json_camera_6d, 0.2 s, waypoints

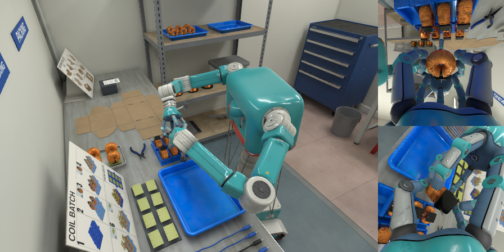R -61 38 1042, 20 94 -27, -97 15 -20, 55, tips 0 -34 123, 98 0 106, 0 34 123, -97 0 107. L -57 39 1024, -21 -7 98, -57 82 -6, 69, tips 0 41 123, 41 0 123, 0 -41 123, -40 0 123. Base. Camera 1604, -2 -81 -58
{"right": {"position": [-0.061, 0.038, 1.042], "rotation": [0.146, -0.299, -0.943, -0.968, 0.152, -0.198], "gripper": 0.055, "thumb": [0.000, -0.034, 0.123], "index": [0.098, 0.000, 0.106], "middle": [0.000, 0.034, 0.123], "ring": [-0.097, 0.000, 0.107]}, "left": {"position": [-0.057, 0.039, 1.024], "rotation": [0.792, 0.572, 0.211, -0.574, 0.817, -0.060], "gripper": 0.069, "thumb": [0.000, 0.041, 0.123], "index": [0.041, 0.000, 0.123], "middle": [0.000, -0.041, 0.123], "ring": [-0.040, 0.000, 0.123]}, "base": [0.000, 0.000, 0.000]}

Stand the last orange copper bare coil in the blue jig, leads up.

{"right": {"position": [-0.061, 0.037, 1.049], "rotation": [0.141, -0.295, -0.945, -0.969, 0.152, -0.193], "gripper": 0.040, "thumb": [0.000, -0.011, 0.114], "index": [0.098, 0.000, 0.107], "middle": [0.000, 0.002, 0.109], "ring": [-0.097, 0.000, 0.107]}, "left": {"position": [-0.053, 0.044, 0.997], "rotation": [0.746, 0.643, 0.172, -0.646, 0.762, -0.048], "gripper": 0.069, "thumb": [0.000, 0.041, 0.123], "index": [0.041, 0.000, 0.123], "middle": [0.000, -0.041, 0.123], "ring": [-0.040, 0.000, 0.123]}, "base": [0.000, 0.000, 0.000]}
